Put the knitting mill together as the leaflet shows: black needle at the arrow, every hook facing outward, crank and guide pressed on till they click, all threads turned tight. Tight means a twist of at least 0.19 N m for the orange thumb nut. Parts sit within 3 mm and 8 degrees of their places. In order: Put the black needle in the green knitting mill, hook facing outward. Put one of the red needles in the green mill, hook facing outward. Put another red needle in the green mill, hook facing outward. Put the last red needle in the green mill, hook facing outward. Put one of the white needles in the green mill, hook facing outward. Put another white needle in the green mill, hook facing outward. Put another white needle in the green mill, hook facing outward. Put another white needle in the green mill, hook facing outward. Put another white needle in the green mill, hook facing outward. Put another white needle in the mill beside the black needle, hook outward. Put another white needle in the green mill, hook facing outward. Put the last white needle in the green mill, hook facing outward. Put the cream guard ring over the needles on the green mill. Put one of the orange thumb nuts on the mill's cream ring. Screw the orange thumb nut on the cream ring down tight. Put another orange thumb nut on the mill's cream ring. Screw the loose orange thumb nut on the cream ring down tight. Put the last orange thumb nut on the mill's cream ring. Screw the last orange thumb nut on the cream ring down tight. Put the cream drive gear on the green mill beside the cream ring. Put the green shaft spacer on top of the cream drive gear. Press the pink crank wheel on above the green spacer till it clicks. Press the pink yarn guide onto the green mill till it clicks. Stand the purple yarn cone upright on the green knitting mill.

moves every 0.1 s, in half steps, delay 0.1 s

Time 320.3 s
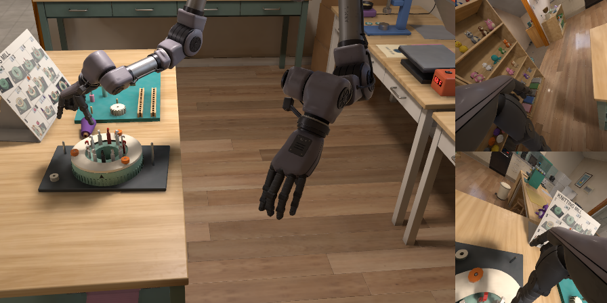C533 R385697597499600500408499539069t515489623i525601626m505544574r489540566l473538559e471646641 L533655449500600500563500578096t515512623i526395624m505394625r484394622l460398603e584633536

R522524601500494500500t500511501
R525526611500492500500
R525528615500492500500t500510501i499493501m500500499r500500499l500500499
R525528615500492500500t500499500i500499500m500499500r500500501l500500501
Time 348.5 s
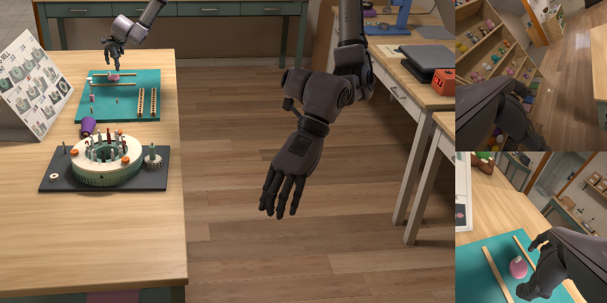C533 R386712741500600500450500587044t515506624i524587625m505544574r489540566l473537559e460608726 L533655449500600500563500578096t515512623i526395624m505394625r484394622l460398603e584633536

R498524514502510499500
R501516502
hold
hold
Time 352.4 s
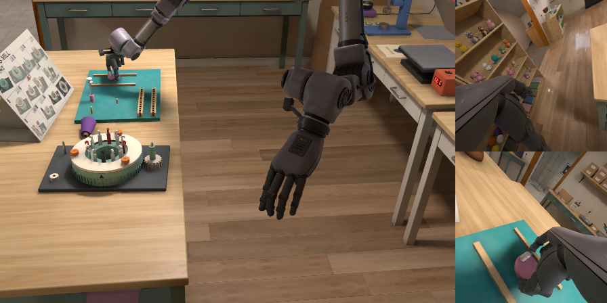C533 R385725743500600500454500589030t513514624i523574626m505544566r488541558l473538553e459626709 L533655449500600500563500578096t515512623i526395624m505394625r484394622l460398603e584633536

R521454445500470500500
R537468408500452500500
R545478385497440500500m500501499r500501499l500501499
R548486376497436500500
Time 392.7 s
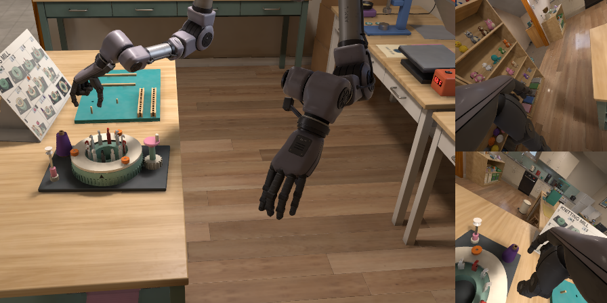C533 R396687608497600494400498507038t515510624i524583626m505543574r489540566l473538559e481650665 L533656449500600500563500578096t515512623i526395624m505394625r484394622l460398603e584633536

R561464519
R541478512
R518492507
R507498502
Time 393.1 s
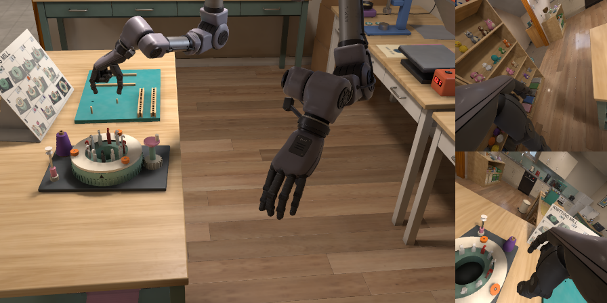C533 R409679613497600494400498507039t515510624i524583626m505543574r489540566l473538559e493651669 L533655449500600500563500578096t515512623i526395624m505394625r484394622l460398603e584633536

hold
hold
hold
hold
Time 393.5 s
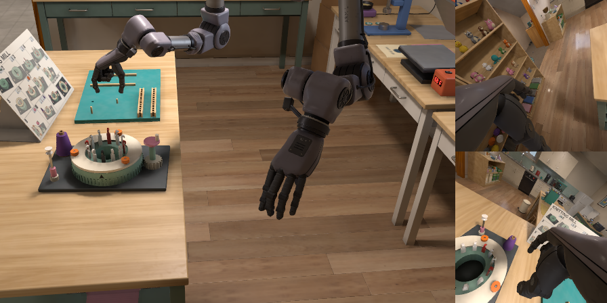C533 R410679613498600494400498507039t515510624i524583626m505543574r489540566l473538559e494651669 L533655449500600500563500578096t515512623i526395624m505394625r484394622l460398603e584633536

hold
hold
hold
hold
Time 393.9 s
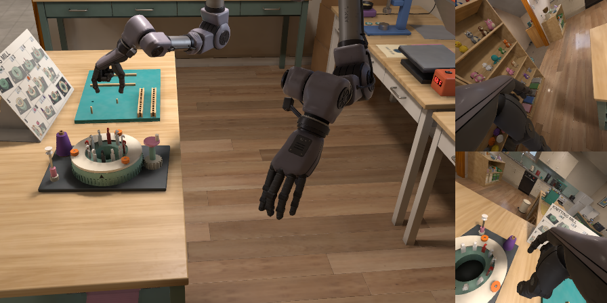C533 R410679613498600494400498507039t515510624i524583626m505543574r489540566l473538559e494651669 L533656449500600500563500578096t515512623i526395624m505394625r484394622l460398603e584633536

done
